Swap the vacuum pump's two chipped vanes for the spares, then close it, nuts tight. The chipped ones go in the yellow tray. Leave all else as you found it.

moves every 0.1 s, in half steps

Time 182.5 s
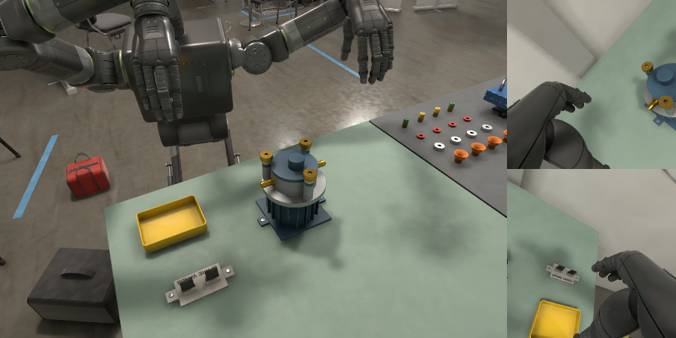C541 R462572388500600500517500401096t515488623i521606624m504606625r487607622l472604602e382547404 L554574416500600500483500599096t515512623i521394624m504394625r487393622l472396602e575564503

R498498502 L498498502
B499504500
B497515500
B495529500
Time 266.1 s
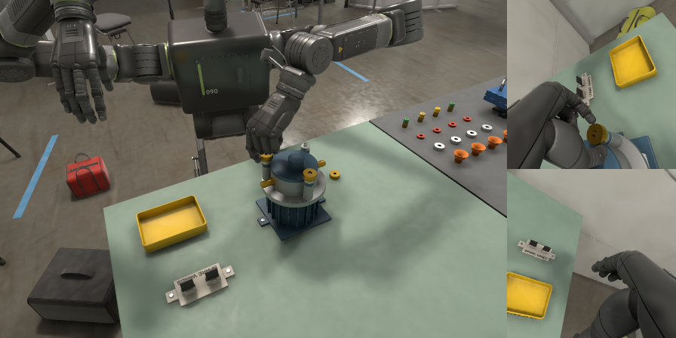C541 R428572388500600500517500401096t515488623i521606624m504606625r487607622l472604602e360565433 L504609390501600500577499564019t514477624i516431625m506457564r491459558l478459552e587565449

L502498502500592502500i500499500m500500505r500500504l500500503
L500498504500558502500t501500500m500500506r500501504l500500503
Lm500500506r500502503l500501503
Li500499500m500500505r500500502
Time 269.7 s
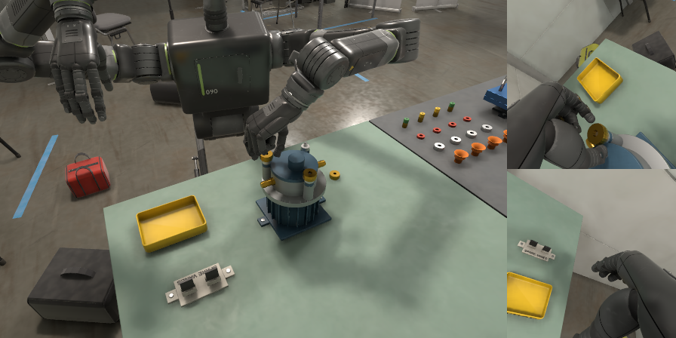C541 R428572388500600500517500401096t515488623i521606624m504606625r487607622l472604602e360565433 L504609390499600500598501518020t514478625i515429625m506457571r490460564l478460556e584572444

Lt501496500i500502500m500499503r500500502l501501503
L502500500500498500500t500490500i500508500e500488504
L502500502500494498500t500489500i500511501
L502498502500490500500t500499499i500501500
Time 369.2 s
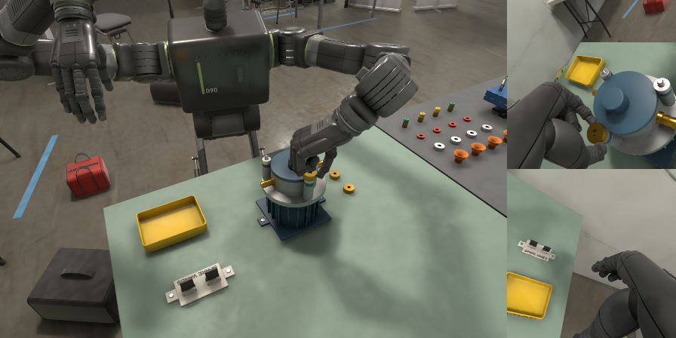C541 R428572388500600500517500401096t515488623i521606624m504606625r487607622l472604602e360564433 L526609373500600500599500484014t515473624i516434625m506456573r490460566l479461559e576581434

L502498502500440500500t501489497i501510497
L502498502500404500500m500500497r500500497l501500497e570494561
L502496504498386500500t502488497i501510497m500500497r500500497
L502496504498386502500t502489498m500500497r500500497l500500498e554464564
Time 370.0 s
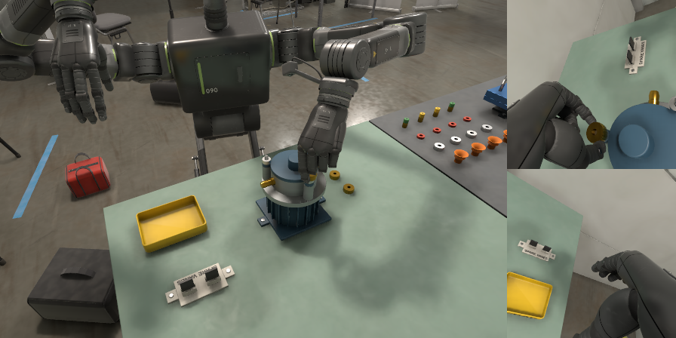C541 R428572388500600500517500401096t515488623i521606624m504606625r487607622l472604602e360564433 L526610373500600500539500592012t514472624i515434625m507456566r490459558l479460553e591571451

L498496502500396500500m500500497l500499498e468446489
L498496502498388500500m500499498r499499498
L500496502500380500500
L500496502500378500500e416452447
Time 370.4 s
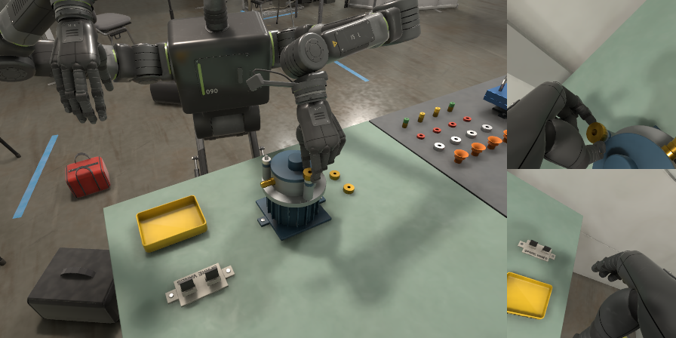C541 R428572388500600500517500401096t515488623i521606624m504606625r487607622l472604602e360564433 L526609373499600500465500594013t514472624i515434625m507455563r490458556l478459551e583561447

L500498500500376498500m500500499r500498499l500499499e400448446
L500496500500374498500
L500498502502374498500e386470448
L500498502502376498500e378468457
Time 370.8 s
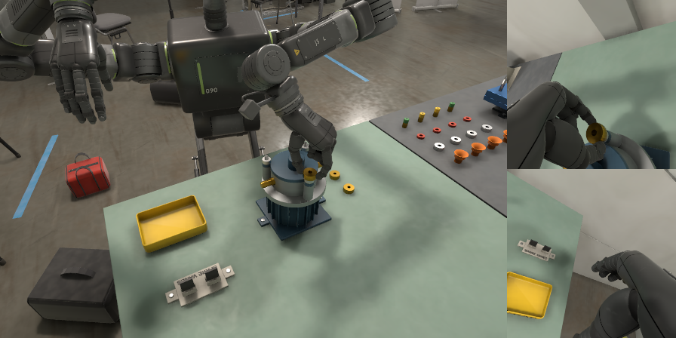C541 R428572388500600500517500401096t515488623i521606624m504606625r487607622l472604602e360564433 L526610373499600500407499536013t514473624i515434625m507455562r490457556l478458551e564554437

L500496502502374498500e385482464
L500496502500376500500
L502498502500382500500t504489497e413524463
L500498502502422500500
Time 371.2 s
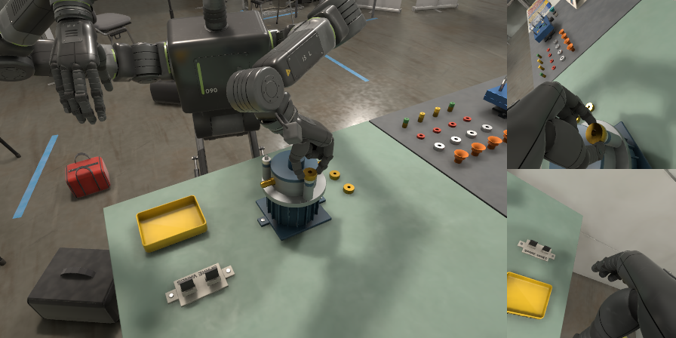C541 R428572388500600500517500401096t515488623i521606624m504606625r487607622l472604602e360564433 L526609373500600499409500458013t514473624i515434625m507455562r490457556l478458551e545554430

L500496502500464500500
hold
hold
hold
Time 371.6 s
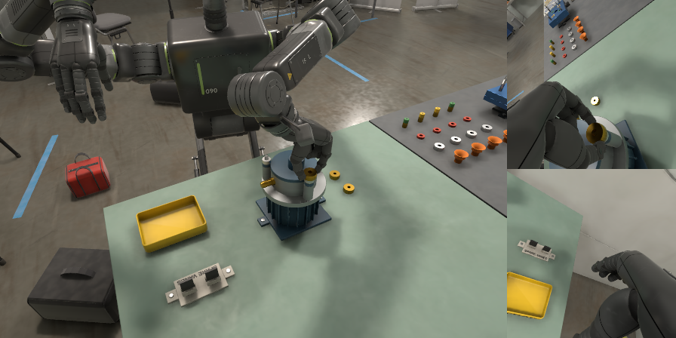C541 R428572388500600500517500401096t515488623i521606624m504606625r487607622l472604602e360564433 L526609373501600499413500451013t514472624i515434625m507455562r490457556l478458551e541554429

L500496502502508502500t502494499i501505499
L500496502502522502500t499500500i500501500
L502498502500560502500t500501500i500499500e527470523
L502498502500596500500t500502500i500499500
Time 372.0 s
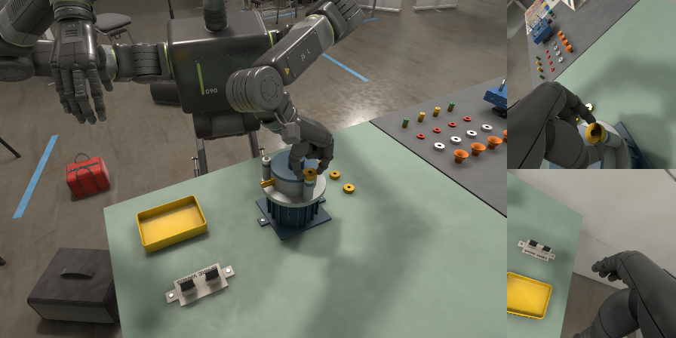C541 R428572388500600500517500401096t515488623i521606624m504606625r487607622l472604602e360564433 L526609373500600499403500476015t515474624i515432625m507455562r490457556l478458551e544552431

L502496504500618500500t500502500i500498500
L500498504500622500500t499502500i500498500e580470549
L502498502500624500500m500500501r500501501l500500501
L500498502500624500500t500502500i500499500m500501505r500502504l500502504
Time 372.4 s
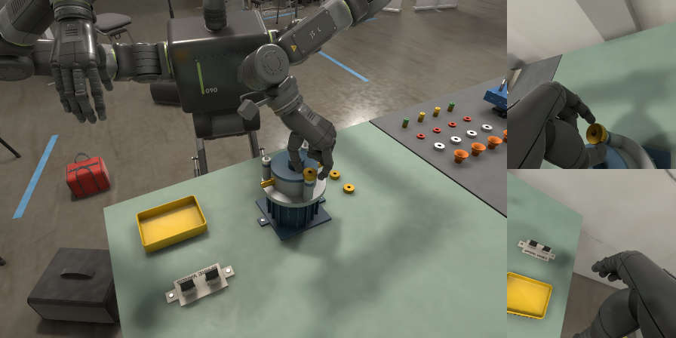C541 R428572388500600500517500401096t515488623i521606624m504606625r487607622l472604602e360564433 L526609373500600500412500547018t514476624i515430625m507455563r490457556l478458551e559545440

L500498502500622500500i500499500m500501506l500501503e604518554
L502498502500622500500i500499500m500500506r500501507l501502505
L502498504500620502500m500500506r500501505l501500503e596544550
L502498504500616502500m499500505r500501504l500500503
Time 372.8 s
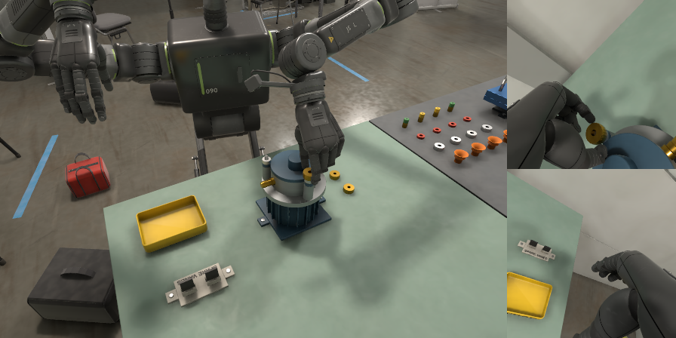C541 R428572388500600500517500401096t515488623i521606624m504606625r487607622l472604602e360564433 L526609373501600500485500599019t514477624i515429625m507456571r490460564l478460557e579551450

L502498502500608502500r500500502l500500502
L504500500500598502500m500500502r500500502
L502498498500594502500l501500501e536576495
Re500500500 L500498500500596502500m500500501l501500501e525598477
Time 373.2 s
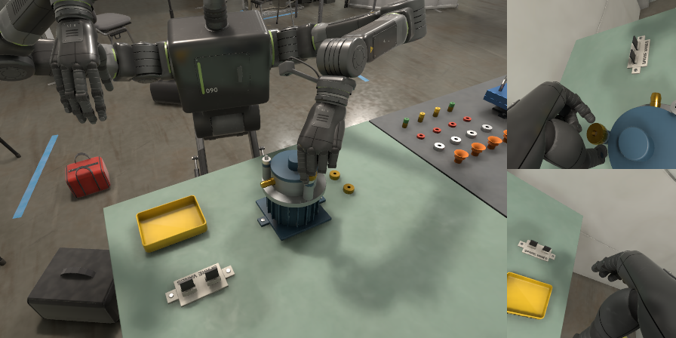C541 R428572388500600500517500401096t515488623i521606624m504606625r487607622l472604602e360564433 L526609373501600500551500586019t514477624i515429625m506457574r490460566l479460558e589563453

L502500502500602502500e508608460
L504500502502606500500l500501501
L502500502500610500500
L498498502500614500500
